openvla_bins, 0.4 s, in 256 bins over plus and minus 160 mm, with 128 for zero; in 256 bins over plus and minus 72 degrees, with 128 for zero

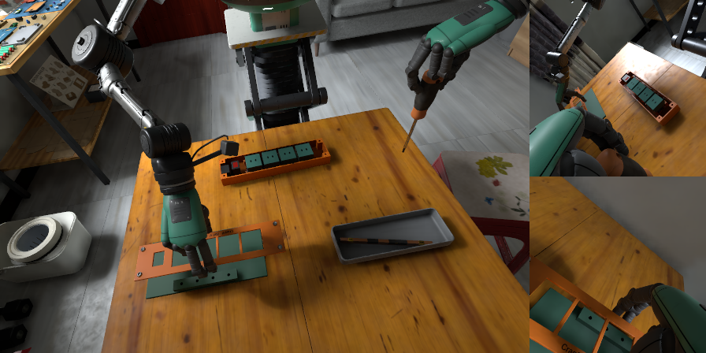R -111 139 532, 12 64 76, 14 74 -65, 67, tips 15 6 124, 24 88 125, 6 88 125, -10 41 58, -22 41 53. L 307 -174 507, 7 67 74, 100 -5 -5, 24, tips 14 -27 124, 23 -65 125, 6 -67 126, -10 -43 56, -21 -38 54. Base. Camera 1237, -10 -64 -77

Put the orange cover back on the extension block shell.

157 79 164 128 127 127 139 128 128 128 128 128 128 128 128 128 128 129 127 128 129 127 128 128 128 128 128 128 25 128 128 128 128 128 128 128 128 128 128 128 128 128 128 128 128 128 128
